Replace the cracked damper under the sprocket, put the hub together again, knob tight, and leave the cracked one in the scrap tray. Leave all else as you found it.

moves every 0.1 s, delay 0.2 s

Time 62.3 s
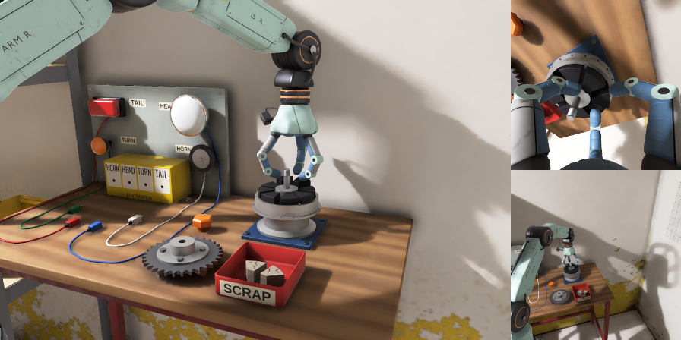C516 R519563463498600495599503514046t500468633i527515632m473515632e453472418

R502512505
R500511501
R500512501m500501501
R500514501i501501501
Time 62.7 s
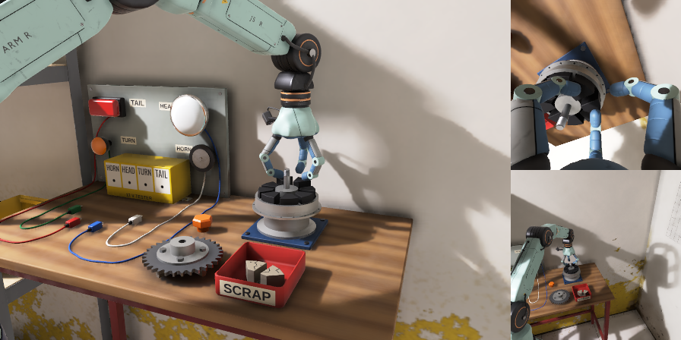C516 R520566466500600500599500513047t500468632i527515632m473515631e453473418

R500513501m499500502
R500510500t500500502m499500503
Rm499500503
Rt500500503
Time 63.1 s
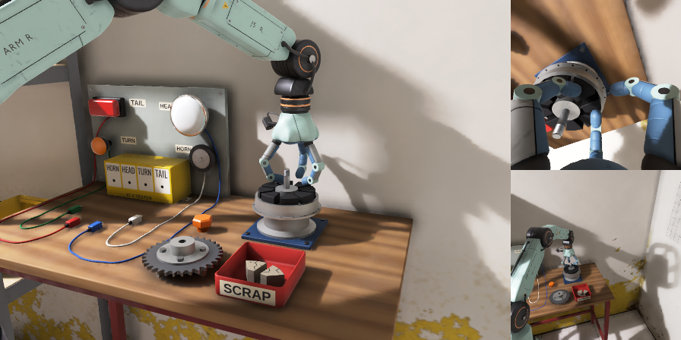C516 R520568466500600500599500513047t500469631i527515633m473516631e454474419

hold
R500506501t500500503m499500503
R500495501m498500504
R499481499t500498504m497501504
R495466495t500498501
R487462488500499500500t500499499m500500499
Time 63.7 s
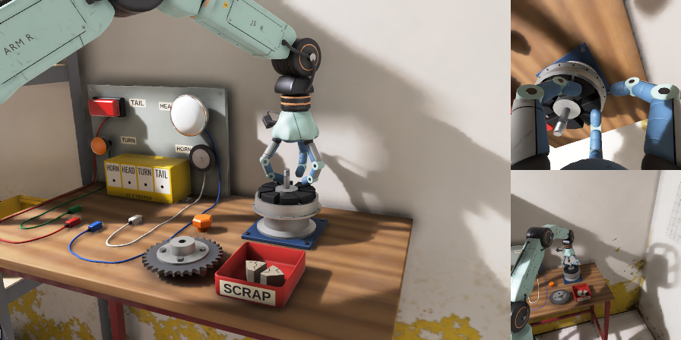C516 R520566466500600500599500513048t500469634i528516633m472516634e453474419

R477477478500498500500m501500498
R468495469500497500500
R463505465500496500500
R462508464500496500500
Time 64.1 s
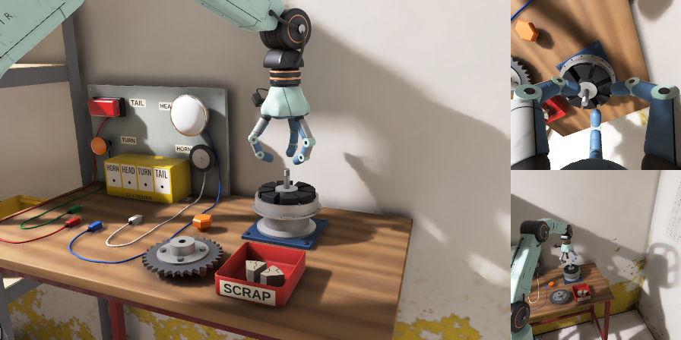C516 R513555460501600500599499515049t500468633i528516633m472516634e447463414

R462509464499497501500
R462509465499497501500
R462508465499496501500
R462508464500496501500
